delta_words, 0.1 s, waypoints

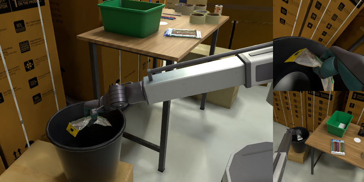R -196 619 802, -24 97 1, -66 -17 73, 0, tips 21 41 121, 21 55 121, 5 52 121, -12 54 118, -28 58 108. Camera 1123, 0 50 86, 100 -1 0

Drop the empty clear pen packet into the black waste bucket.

R up 1 tipaway 0t501504499i500496498m500500500r500501500l500500500
